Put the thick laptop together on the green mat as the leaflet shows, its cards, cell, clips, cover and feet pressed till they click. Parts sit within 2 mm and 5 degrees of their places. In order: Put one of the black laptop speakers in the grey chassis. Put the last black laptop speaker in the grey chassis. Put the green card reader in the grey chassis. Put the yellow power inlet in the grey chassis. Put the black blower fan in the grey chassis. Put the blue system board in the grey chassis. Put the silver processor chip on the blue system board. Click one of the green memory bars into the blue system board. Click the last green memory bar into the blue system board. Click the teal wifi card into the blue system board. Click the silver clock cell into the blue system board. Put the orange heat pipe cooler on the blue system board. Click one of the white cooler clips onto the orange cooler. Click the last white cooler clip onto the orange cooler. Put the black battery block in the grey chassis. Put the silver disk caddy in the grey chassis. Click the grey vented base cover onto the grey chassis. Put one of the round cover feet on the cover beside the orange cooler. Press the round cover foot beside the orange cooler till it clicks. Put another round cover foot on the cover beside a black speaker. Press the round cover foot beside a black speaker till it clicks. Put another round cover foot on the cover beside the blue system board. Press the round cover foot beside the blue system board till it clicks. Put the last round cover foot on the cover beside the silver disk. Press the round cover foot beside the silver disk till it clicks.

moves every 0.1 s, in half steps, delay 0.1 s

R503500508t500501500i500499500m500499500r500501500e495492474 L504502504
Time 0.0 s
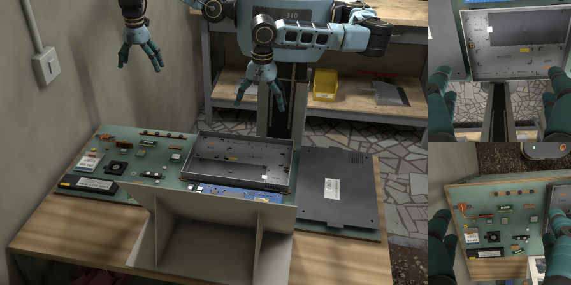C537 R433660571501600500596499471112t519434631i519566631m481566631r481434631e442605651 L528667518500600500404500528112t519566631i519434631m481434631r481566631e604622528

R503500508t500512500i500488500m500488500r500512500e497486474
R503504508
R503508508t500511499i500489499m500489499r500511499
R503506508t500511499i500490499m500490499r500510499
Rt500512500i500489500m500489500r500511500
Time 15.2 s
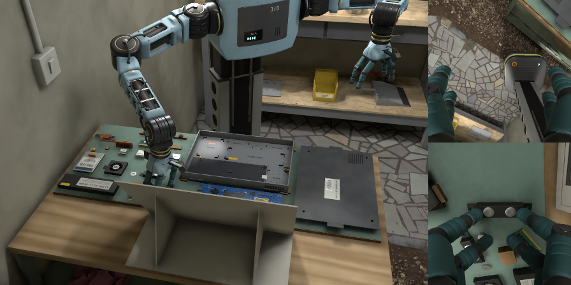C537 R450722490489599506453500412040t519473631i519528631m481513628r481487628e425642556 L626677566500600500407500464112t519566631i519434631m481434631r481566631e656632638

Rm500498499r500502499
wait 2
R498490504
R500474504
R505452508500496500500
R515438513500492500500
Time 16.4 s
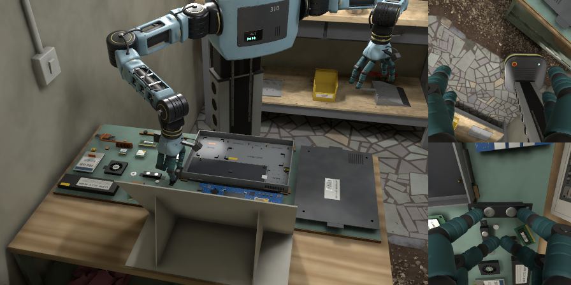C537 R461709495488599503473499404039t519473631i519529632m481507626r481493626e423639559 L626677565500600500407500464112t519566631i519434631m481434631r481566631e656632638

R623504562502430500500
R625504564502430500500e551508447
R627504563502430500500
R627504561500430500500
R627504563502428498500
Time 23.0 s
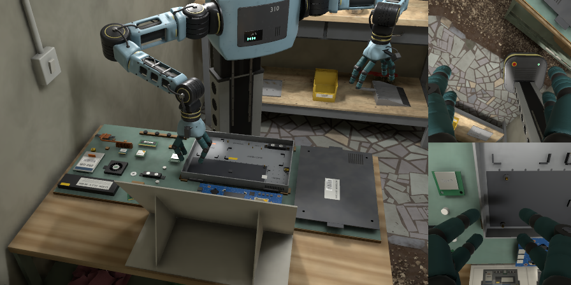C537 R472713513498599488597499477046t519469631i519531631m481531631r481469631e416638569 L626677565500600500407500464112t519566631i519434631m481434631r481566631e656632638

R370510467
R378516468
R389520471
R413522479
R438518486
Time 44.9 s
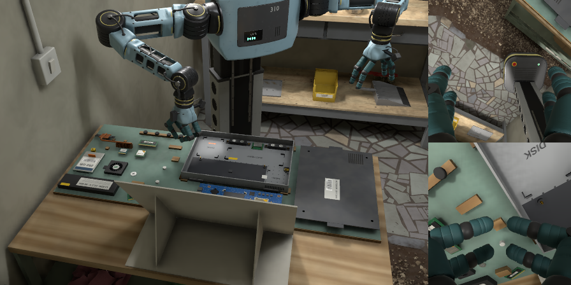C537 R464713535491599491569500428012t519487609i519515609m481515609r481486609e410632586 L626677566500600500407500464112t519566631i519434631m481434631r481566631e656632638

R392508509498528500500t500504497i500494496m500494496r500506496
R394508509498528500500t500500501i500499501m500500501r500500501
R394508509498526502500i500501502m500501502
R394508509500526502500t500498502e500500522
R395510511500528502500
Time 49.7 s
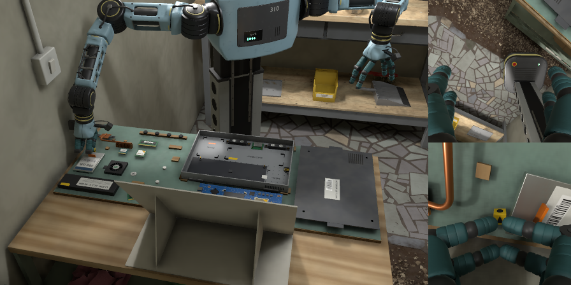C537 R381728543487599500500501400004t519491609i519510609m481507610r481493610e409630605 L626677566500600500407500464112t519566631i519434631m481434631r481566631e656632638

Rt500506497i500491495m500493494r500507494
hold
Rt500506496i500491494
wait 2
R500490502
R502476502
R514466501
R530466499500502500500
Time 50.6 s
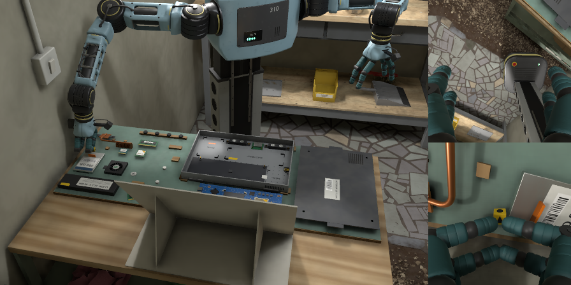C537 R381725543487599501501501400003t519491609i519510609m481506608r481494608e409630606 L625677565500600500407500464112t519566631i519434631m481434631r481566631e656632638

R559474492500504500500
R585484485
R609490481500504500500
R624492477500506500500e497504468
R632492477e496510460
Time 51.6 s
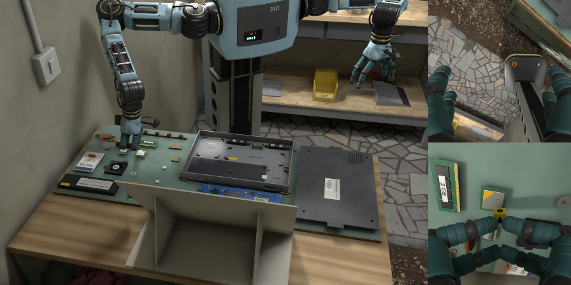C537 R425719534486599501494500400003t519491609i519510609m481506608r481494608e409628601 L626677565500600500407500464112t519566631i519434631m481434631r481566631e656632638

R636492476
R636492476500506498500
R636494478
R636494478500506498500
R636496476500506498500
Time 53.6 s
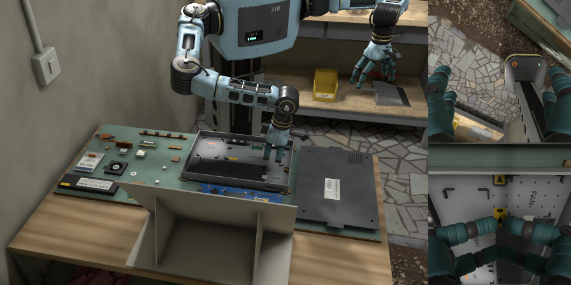C537 R539717512485599504478500403003t519491609i519510609m481506608r481494608e471649534 L626677565500600500407500464112t519566631i519434631m481434631r481566631e656632638

R528534495
R508538497
R498528500500500498500
hold
hold
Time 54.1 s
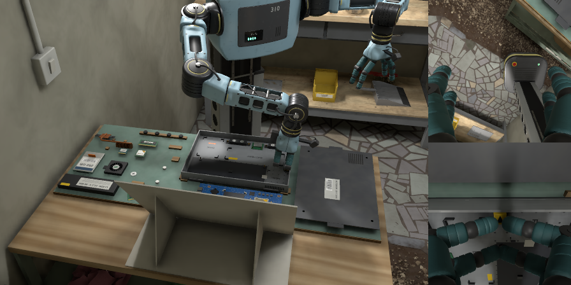C537 R545722511486599504477500403003t519491609i519510609m481506608r481494608e480652535 L626677566500600500407500464112t519566631i519434631m481434631r481566631e656632638

R496502502
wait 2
R494504503
R494510501
R494512503
R494512503
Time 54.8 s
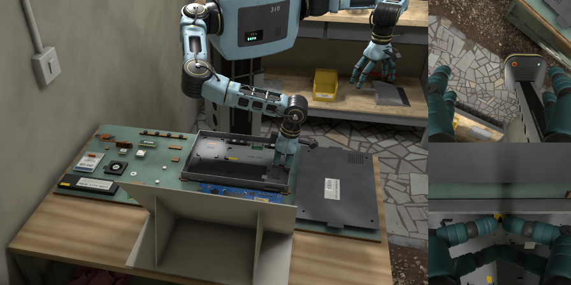C537 R545724510486599504477500403003t519491609i519510609m481506608r481494608e479653535 L626677566500600500407500464112t519566631i519434631m481434631r481566631e656632638

R496512504
R496510502
R496508502
hold
hold
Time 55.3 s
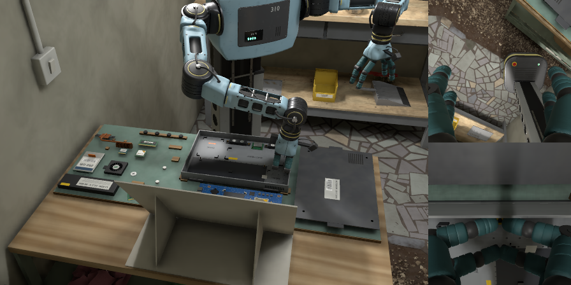C537 R544725511486599504477500403003t519491609i519510609m481506608r481494608e480654535 L626677566500600500407500464112t519566631i519434631m481434631r481566631e656632638

hold
R496502502t500503499i500495497m500497498r500503498
Rt500501500i500500501m500499500r500499500
Rt500498500i500502500m500502500r500498500
Rt500495500i500505500m500504500r500496500
Rt500495500i500505500m500505500r500496500
R496500504i500502500m500505500r500496500
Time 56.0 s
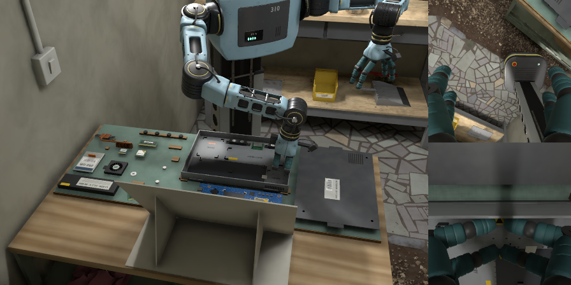C537 R544725510486599504477500403009t519488609i519513609m481508608r481491609e479654535 L626677565500600500407500464112t519566631i519434631m481434631r481566631e656632638

Rm500504500r500496500
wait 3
Rm500501501
hold
R494500503
hold
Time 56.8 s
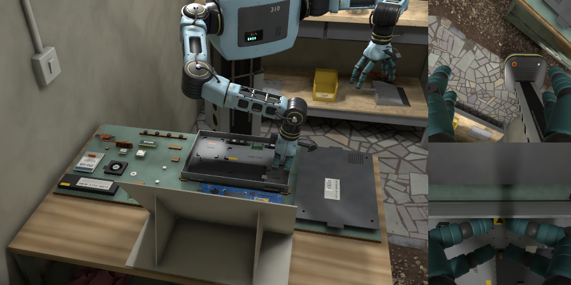C537 R544725511486599504477500403012t519486609i519514609m481514609r481487609e479654535 L626677566500600500407500464112t519566631i519434631m481434631r481566631e656632638

hold
hold
R496480502
R496458502
R496440502
R496440504
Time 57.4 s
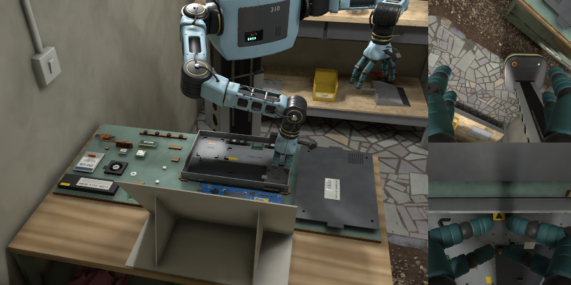C537 R544723510486599504477500403012t519486609i519514609m481514609r481487609e479653535 L626677566500600500407500464112t519566631i519434631m481434631r481566631e656632638

R496458504e516482496
Re518488498
hold
hold
hold
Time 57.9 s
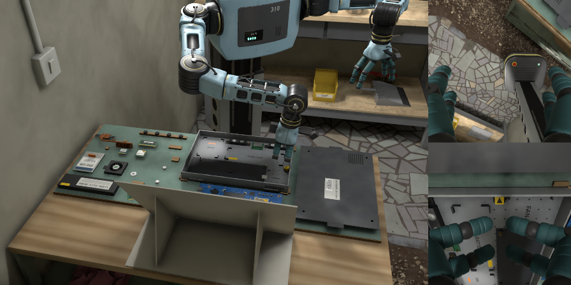C537 R544714511486599504477500403012t519486609i519514609m481514609r481487609e477649534 L626677566500600500407500464112t519566631i519434631m481434631r481566631e656632638

Rt500499502i500502502m500502502r500498503
Rt500488513i500512513m500512513r500487514
Rt500471521i500531522m500532522r500468522
Rt500458518i500544519m500544519r500456519
Rt500464508i500539509m500539509r500461509
Rt500480501i500526501m500525501r500475501
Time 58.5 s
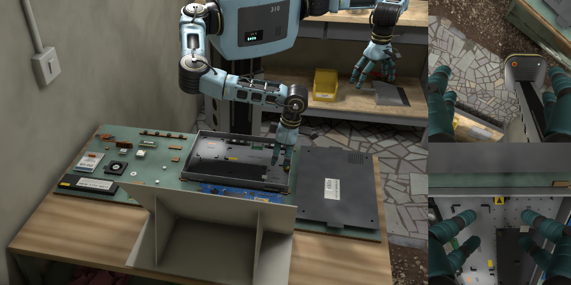C537 R544714510486599504477500403067t519457631i519540630m481541630r481459630e477648534 L626677566500600500407500464112t519566631i519434631m481434631r481566631e656632638

Rt500490499m500512499r500488499
hold
hold
R486492503t500512500i500488500m500488500r500512500
R470484505t500512500m500488500r500512500
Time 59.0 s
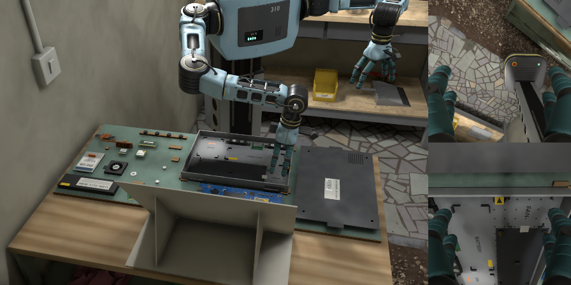C537 R544714510486599504477500403112t519434631i519566631m481566631r481434631e477648534 L626677566500600500407500464112t519566631i519434631m481434631r481566631e656632638

R438480506500500498500t500511499i500489499m500489499r500511499
R408484509t500510499i500490499m500490499r500510499
R382488510500500496500t500511500i500489500m500489500r500511500
R366490512500500496500t500513500i500488500m500488500r500512500
R358492510500500496500t500513500i500488500m500488500r500512500
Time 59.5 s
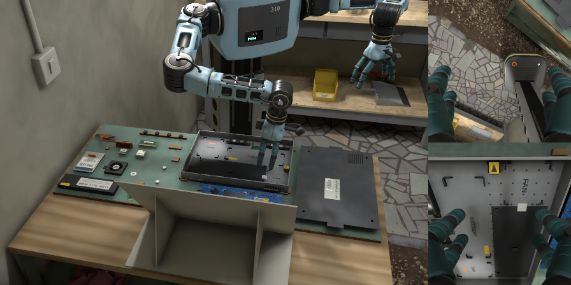C537 R531711511488599503477500403080t519453631i519549631m481549631r481451631e464647535 L626677566500600500407500464112t519566631i519434631m481434631r481566631e656632638

R354494511500500498500t500512500i500488500m500489500r500512500e386486546
R355496513500500498500t500505500i500489500m500489500r500511500e395480553
R355498513500500498500t500504500i500495500m500495500r500505500
R355500513502500498500t500501500i500499500m500499500r500501500
R355502513502502498500t500505499i500495499m500495499r500505499
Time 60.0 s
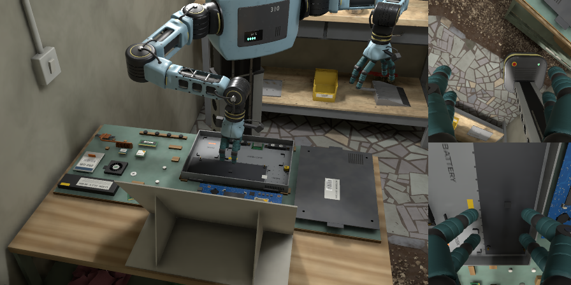C537 R502709513491600501478499403050t519467631i519533631m481533631r481467631e436643546 L626677565500600500407500464112t519566631i519434631m481434631r481566631e656632638

R357504513502502496500t500501500i500499500m500499500r500501500
R356506511t500504499i500493499m500492499r500507499
R356508511500500498500t500499500i500500501m500499500r500500501
R357510513500500498500m500501500r500499500
R357512513498500496500i500502500r500498500
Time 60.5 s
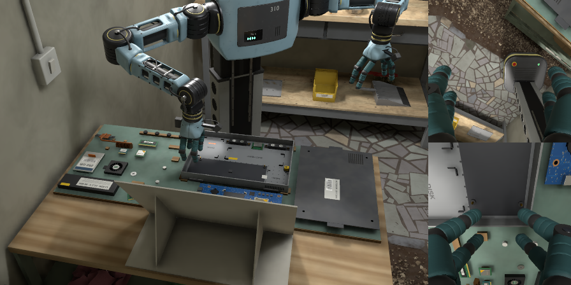C537 R472710515494600502477500403042t519471630i519529631m481529631r481471631e418638567 L626677566500600500407500464112t519566631i519434631m481434631r481566631e656632638

R357514513
R359516512498500498500e479488552
R361518512500500498500e486496542
R360520510500500496500
R361522512
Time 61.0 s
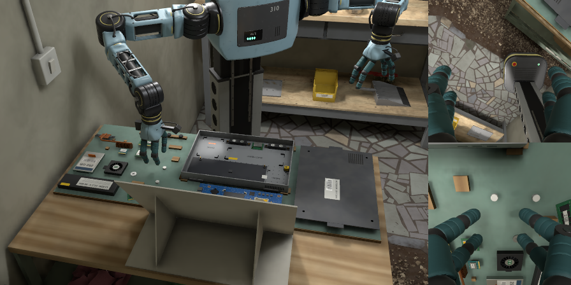C537 R442713517497600501477500403045t519470631i519531631m481531631r481469631e410633585 L626677566500600500407500464112t519566631i519434631m481434631r481566631e656632638

R366522512498500498500
R379522512498500498500
R404516510
R431512509
R462508506
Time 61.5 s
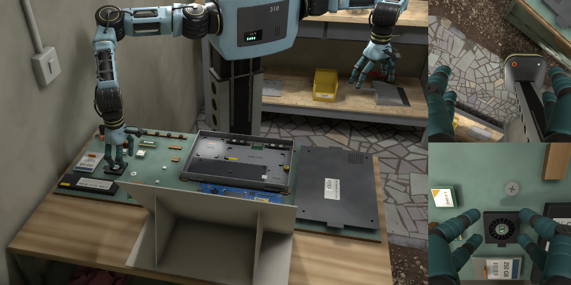C537 R415717518500600500477500403046t519470631i519531631m481531631r481469631e409632591 L626677565500600500407500464112t519566631i519434631m481434631r481566631e656632638

R484504504
R496502502
hold
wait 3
R502500504
R504500504
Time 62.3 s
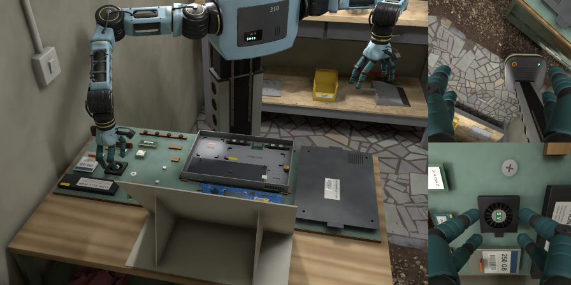C537 R410718519500600500477500403046t519470631i519531631m481531631r481469631e409631592 L626677565500600500407500464112t519566631i519434631m481434631r481566631e656632638

hold
hold
hold
R502510504
R502518504500502498500
R500524504
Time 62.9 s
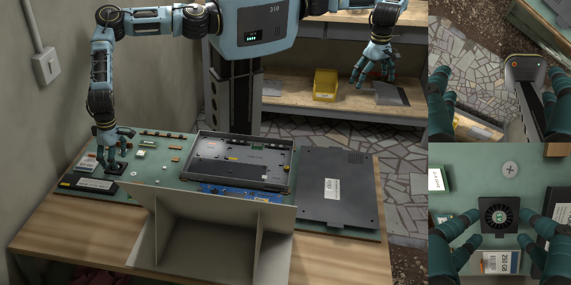C537 R410718519499600500477500403046t519470631i519531631m481531631r481469631e409631591 L626677565500600500407500464112t519566631i519434631m481434631r481566631e656632638

R500524504
R500520502
R500514502
R500508502
R500504504
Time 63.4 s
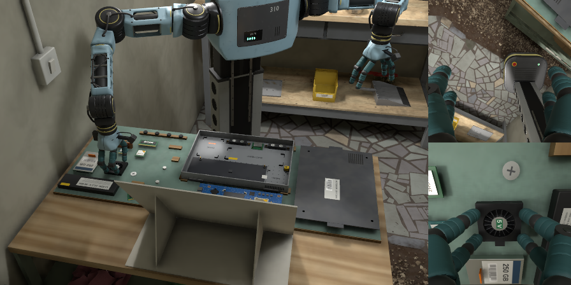C537 R411723519500600500476501403046t519470631i519531631m481531631r481469631e409632589 L626677565500600500407500464112t519566631i519434631m481434631r481566631e656632638

hold
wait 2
Rt500504500i500495500m500494500r500505500
Rm500490500
Rt500504500m500495500
Rt500499500i500495500m500499500r500505500
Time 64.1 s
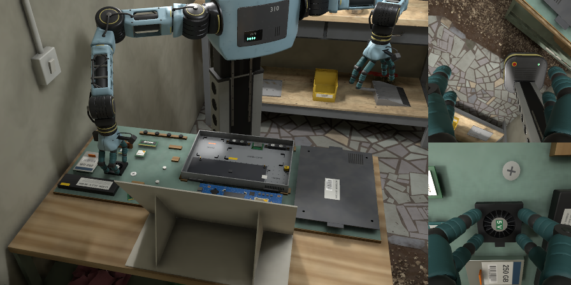C537 R411723519500600500476500403041t519472631i519529631m481528631r481472631e409632589 L626677565500600500407500464112t519566631i519434631m481434631r481566631e656632638

Rt500501500i500498500m500497499r500502500
Rt500505499i500491498m500490498r500509498
Rt500510498i500485496m500484496r500515496
Rt500511497i500482495m500482495r500518495
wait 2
R500490502
R502476502
R514466501
R532464499
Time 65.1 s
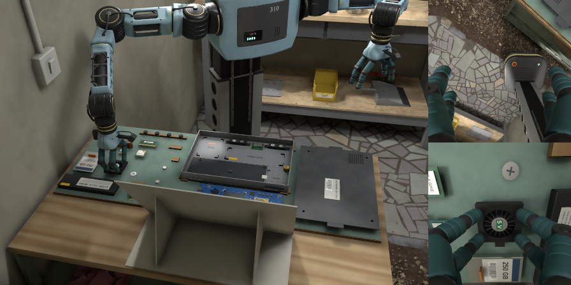C537 R411721519500600500476500403040t519472631i519528631m481528631r481472631e409632590 L625677565500600500407500464112t519566631i519434631m481434631r481566631e656632638

R562472494
R589478489
R613484486
R627486485
R635486484
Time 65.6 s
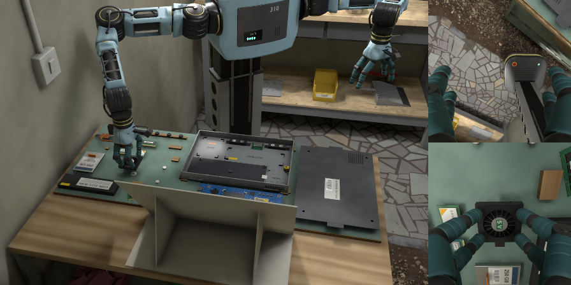C537 R427716516500600500476500403040t519472631i519528631m481528631r481472631e410631589 L626677565500600500407500464112t519566631i519434631m481434631r481566631e656632638

R637484484
R637484482
R635486482
R635492484
R637496484
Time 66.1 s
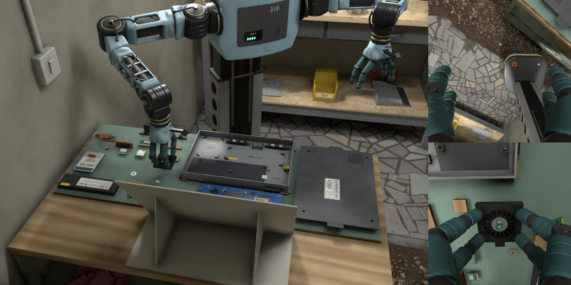C537 R455712512500600500476500403040t519472631i519528631m481528631r481472631e413635577 L626677565500600500407500464112t519566631i519434631m481434631r481566631e656632638

R637498484e563534391
R637500482e571528392
R637500482
R637500482498498500500
R637500482
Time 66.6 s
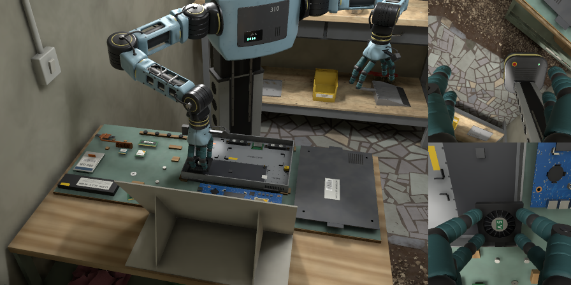C537 R485712508500600501476501403040t519472631i519528631m481528631r481472631e423640559 L626677565500600500407500464112t519566631i519434631m481434631r481566631e656632638

R637500484
R635500484
R635500484
R635502484e632516436
R635502484e637512446
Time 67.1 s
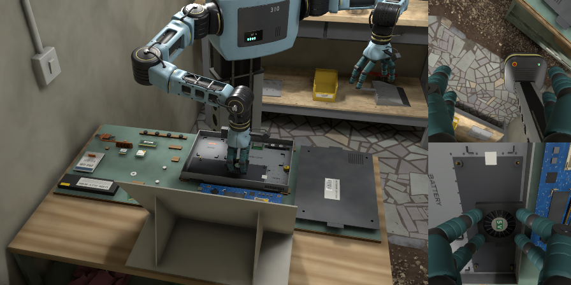C537 R514712503499600501477500403040t519472631i519528631m481528631r481472631e443645542 L626677565500600500407500464112t519566631i519434631m481434631r481566631e656632638

R625502485
R611502487
R584510492
R558520496
R530530499
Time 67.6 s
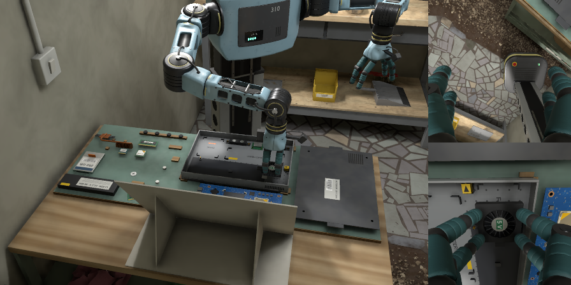C537 R538713500499600501477500403040t519472631i519528631m481528631r481472631e466647534 L626677566500600500407500464112t519566631i519434631m481434631r481566631e656632638

R510536501
R500528502
hold
hold
R496500502
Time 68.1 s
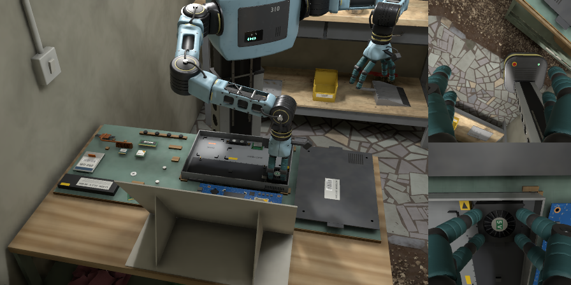C537 R541718499499600500477500403040t519472631i519528631m481528631r481472631e471649534 L626677566500600500407500464112t519566631i519434631m481434631r481566631e656632638

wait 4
R494500503
hold
hold
hold
R496506504
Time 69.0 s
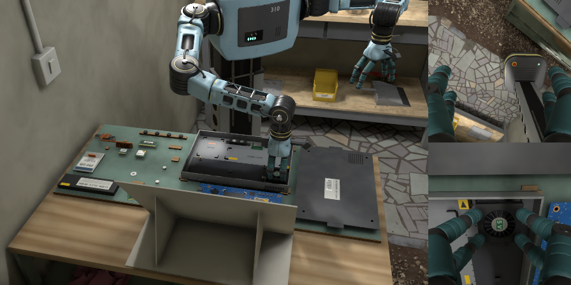C537 R540718499500600500477500403040t519472631i519528631m481528631r481472631e471649534 L626677566500600500407500464112t519566631i519434631m481434631r481566631e656632638

R494510505
R494512505
R496512504
R496512504
R496510504
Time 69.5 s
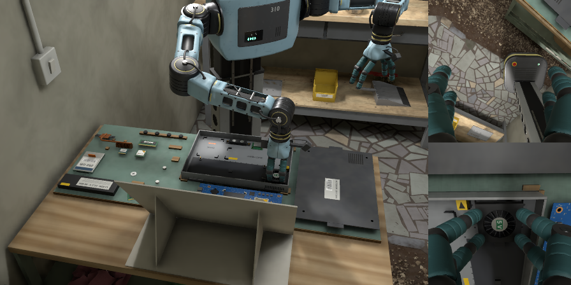C537 R540720499500600500477500403040t519472631i519528631m481528631r481472631e471650534 L626677566500600500407500464112t519566631i519434631m481434631r481566631e656632638

R496508502
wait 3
R496502502t500510498i500484496m500484496r500516496
R496500504t500505499i500492498m500491498r500508498
Rt500499501i500500499m500500499r500500499
Rt500497501i500503500m500503500r500497500
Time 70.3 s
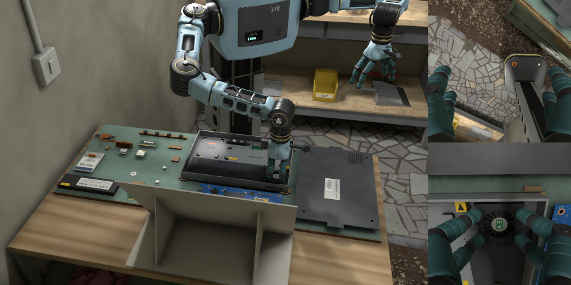C537 R540721499500600500477500403040t519472631i519528631m481528631r481472631e471651534 L626677566500600500407500464112t519566631i519434631m481434631r481566631e656632638

Ri500504500m500504500r500496500
Rt500497500r500497500
Rt500497500i500502500m500502500
Rt500499500
hold
Rt500501500
